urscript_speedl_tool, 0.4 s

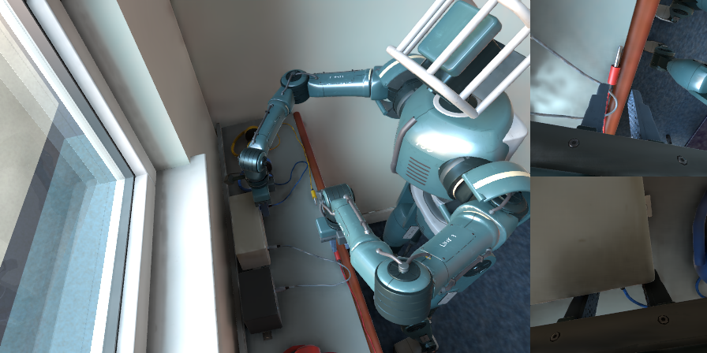R -154 939 718, -1 100 0, -15 0 99, 44. L 57 919 544, 1 100 0, 98 -1 18, 25. Base. Camera 986, -12 74 66, 99 16 0

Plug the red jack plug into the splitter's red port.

speedl(in_tool([-0.010, 0.002, -0.023, 0.00, 0.00, 0.00]), a=5) # right
rq_move(152) # right
speedl(in_tool([0.004, -0.002, 0.009, 0.00, 0.00, 0.00]), a=5) # left
rq_move(196) # left
set_base([0.000, 0.000, 0.000])
